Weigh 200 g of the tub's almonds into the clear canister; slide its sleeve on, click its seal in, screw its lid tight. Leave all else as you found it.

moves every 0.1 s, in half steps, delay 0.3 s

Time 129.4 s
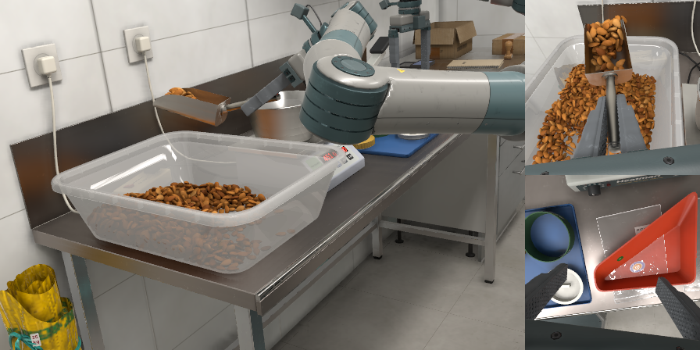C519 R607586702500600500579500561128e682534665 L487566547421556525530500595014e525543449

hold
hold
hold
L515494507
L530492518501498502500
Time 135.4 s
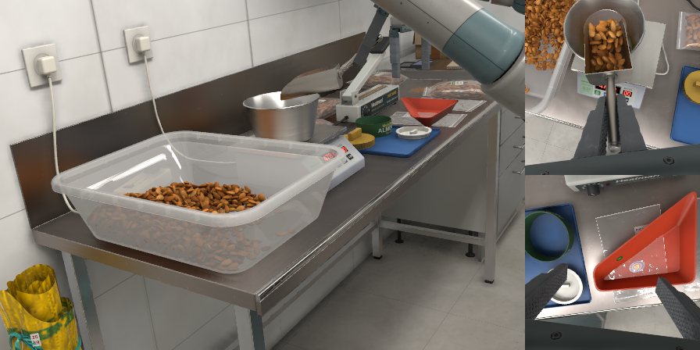C519 R607586702500600500579500561128e683534665 L549554591457590510524501597014e538496509

L541522489e518482519
Le504496509
hold
hold
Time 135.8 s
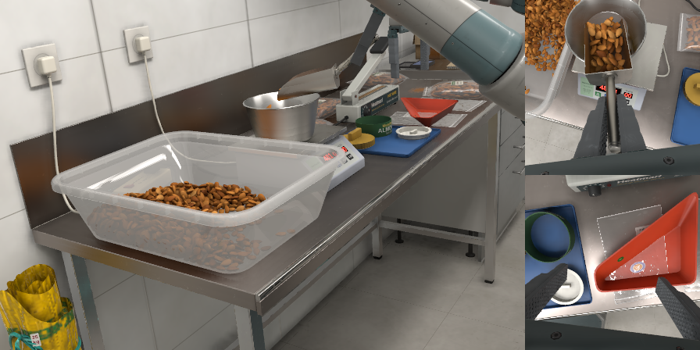C519 R607586702500600500579500561128e683534665 L551556590451587512523500597014e539494510

hold
hold
hold
hold
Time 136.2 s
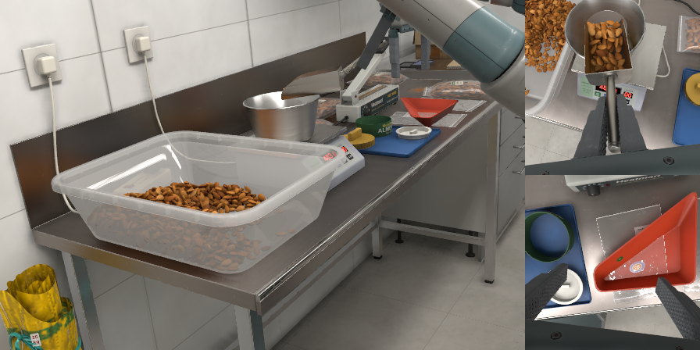C519 R607586702500600500579500561128e682534665 L552557590449585512523500597013e540493511

hold
L470468506495500479500
L440438515489500456500
L435434516490500454500
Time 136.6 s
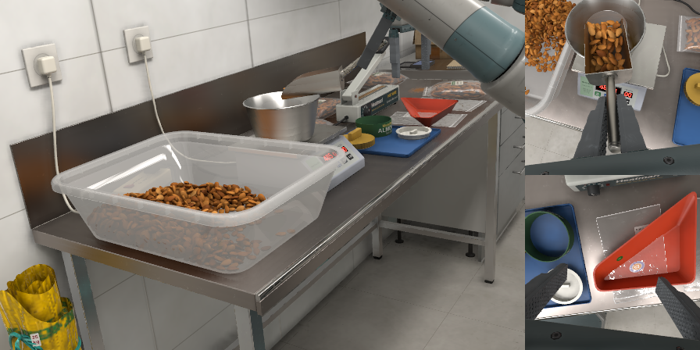C519 R607586702500600500579500561128e683534665 L552557590449585512523500597014e540493510

L480482502498500490500
L538534488508502533500e519478514
L566552483511502548500e532466522
L556536486509502535500e526472521
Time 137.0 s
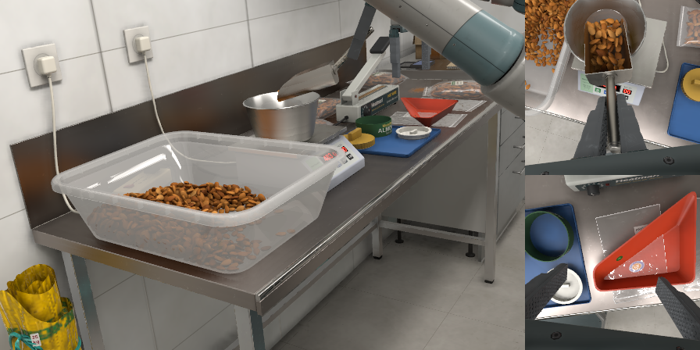C519 R607586702500600500579500561128e683534665 L546551591465593508523501597014e536497508

L529518492e512490514
Le502500506
hold
hold
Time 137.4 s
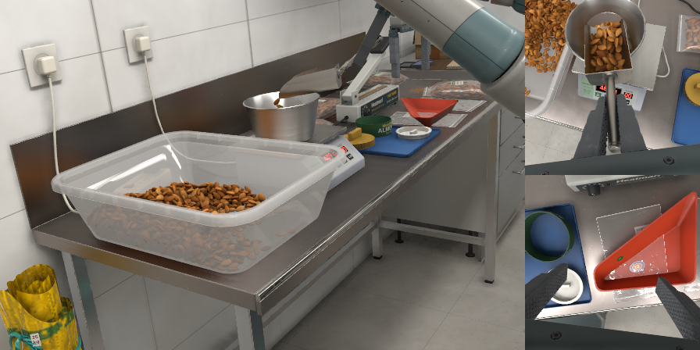C519 R607586702500600500579500561128e683534665 L552556590450586512524500597014e540494510

hold
hold
hold
hold
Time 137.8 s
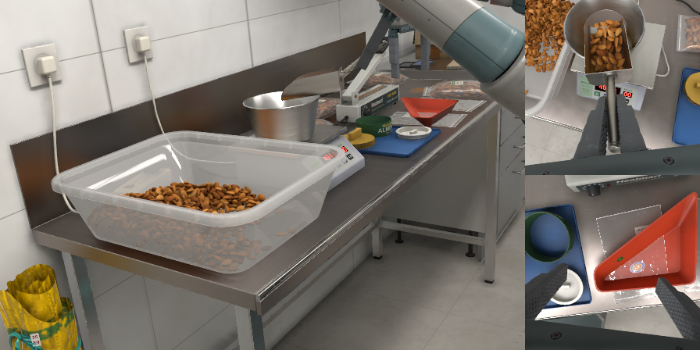C519 R607586702500600500579500561128e682534665 L552558590450586512524500597013e540493510

L470468506494500480500
L440440512489500459500
L431430513489500452500
L475474503497500485500
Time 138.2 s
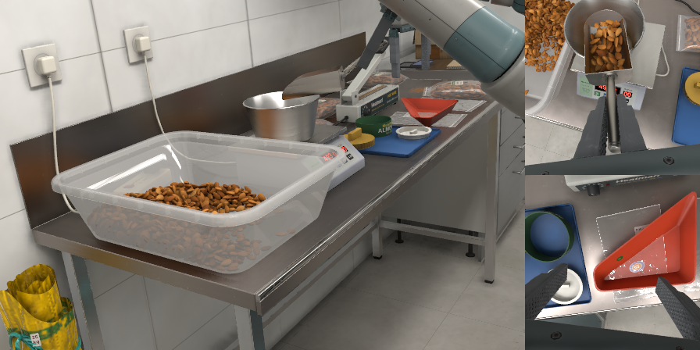C519 R607586702500600500579500561128e683534665 L552557590450585513524500597014e540493510

L532528490508500526500e515482511
L566554483511500548500e532464522
L559542486510500539500e528470522
L533522492e514486517
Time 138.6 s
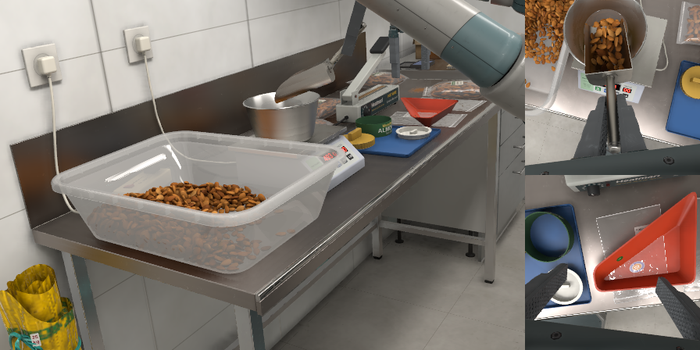C519 R607586702500600500579500561128e683534665 L544550592469595507524500597014e536498508

Le503498508
hold
hold
hold
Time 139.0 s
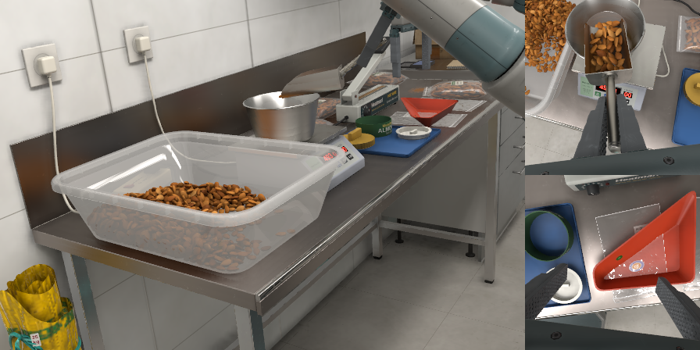C519 R608586702500600500579500561128e683534665 L553557590449585512524500597014e540493510

hold
L473468507495500479500
L441438514489500456500
L422422517487500446500
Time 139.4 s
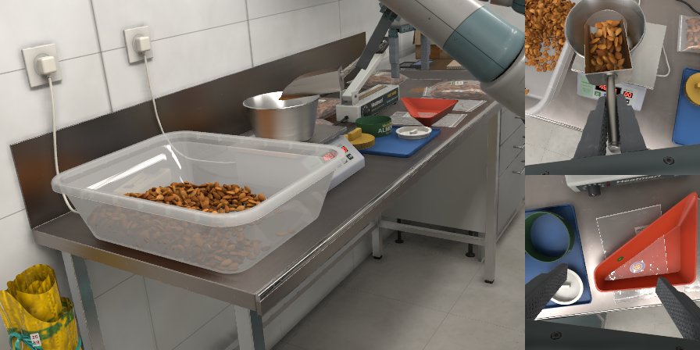C519 R607586702500600500579500561128e683534665 L552557590449585512523500597013e540493510

L460464506496502476500
L519516492505502518500e509488503
L568556482512500550500e531464517
L571550483511500548500e533464523
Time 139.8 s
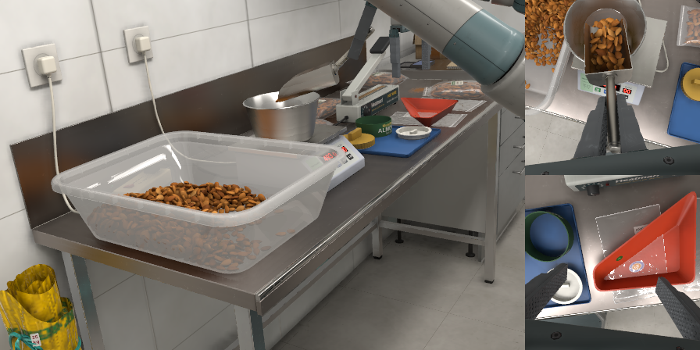C519 R607586702500600500579500561128e683534665 L548552591462592508523501597014e537497508

L545532488e522480521
Le506496513
L501506497501500502500
hold
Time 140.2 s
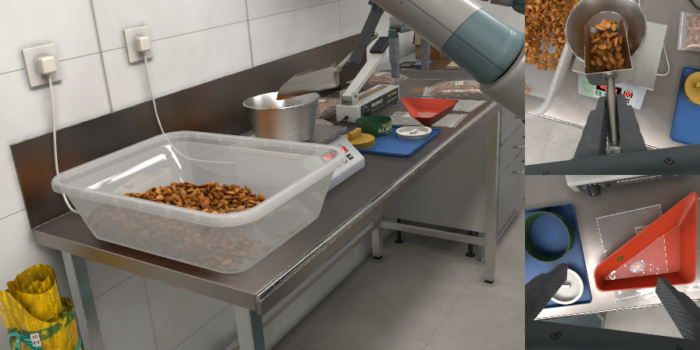C519 R607586702500600500579500561128e683533665 L550555590452587511523500597014e540493509

hold
hold
hold
hold
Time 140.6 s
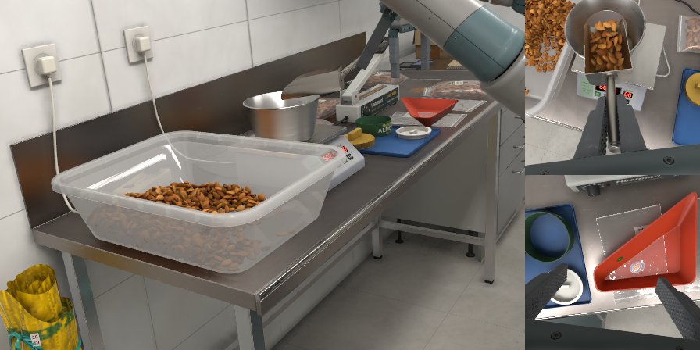C519 R607586702500600500579500561128e682534665 L552557590449585512524500597013e540493510

L502496499
L503496501
hold
hold
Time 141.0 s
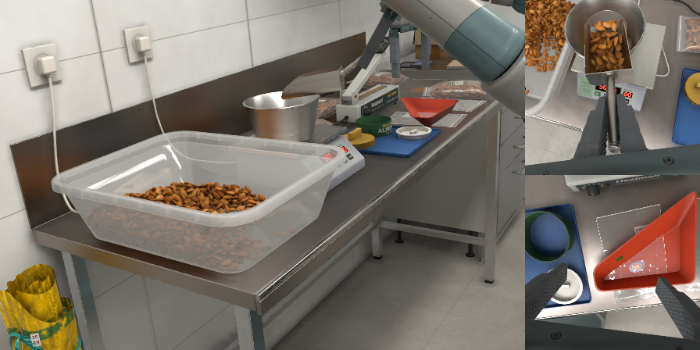C519 R607586702500600500579500561128e683534665 L552557590449585512524500597014e540493510

hold
hold
L503500498502500506500
L507504495504500512500
